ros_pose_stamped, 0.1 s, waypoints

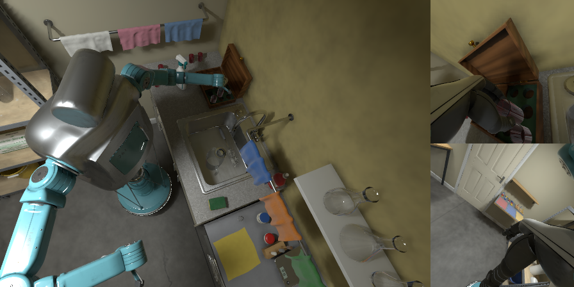R 291 -402 332, 0 0 -100, -82 -58 0, 96, tips 15 -12 123, 21 106 124, 4 106 125. L 313 678 144, -1 0 -100, 0 -100 0, 34, tips 15 -21 124, 21 -70 125, 4 -70 125. Base. Camera 470 -226 1278, -3 42 -91, 91 39 15
right_pose: {position: {x: 0.2909, y: -0.4019, z: 0.3323}, orientation: {x: -0.888, y: 0.459, z: -0.001, w: 0.001}}
right_gripper: {position: 0.0960}
right_thumb: {thumb_x: 0.0150, thumb_y: -0.0120, thumb_z: 0.1231}
right_index: {index_x: 0.0212, index_y: 0.1056, index_z: 0.1243}
right_middle: {middle_x: 0.0041, middle_y: 0.1063, middle_z: 0.1253}
left_pose: {position: {x: 0.3133, y: 0.6780, z: 0.1444}, orientation: {x: 1.000, y: 0.001, z: -0.005, w: 0.000}}
left_gripper: {position: 0.0337}
left_thumb: {thumb_x: 0.0153, thumb_y: -0.0210, thumb_z: 0.1241}
left_index: {index_x: 0.0210, index_y: -0.0698, index_z: 0.1252}
left_middle: {middle_x: 0.0036, middle_y: -0.0697, middle_z: 0.1252}
base: {forward: 0.0000, left: 0.0000, turn_left: 0.000}

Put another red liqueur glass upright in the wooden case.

right_pose: {position: {x: 0.2910, y: -0.4020, z: 0.3320}, orientation: {x: -0.892, y: 0.453, z: 0.000, w: 0.002}}
left_pose: {position: {x: 0.3268, y: 0.6908, z: 0.1344}, orientation: {x: 1.000, y: -0.001, z: -0.003, w: -0.002}}
left_gripper: {position: 0.0199}
left_thumb: {thumb_x: 0.0163, thumb_y: -0.0362, thumb_z: 0.1207}
left_index: {index_x: 0.0202, index_y: -0.0606, index_z: 0.1225}
left_middle: {middle_x: 0.0040, middle_y: -0.0643, middle_z: 0.1237}
base: {forward: 0.0002, left: -0.0002, turn_left: 0.000}
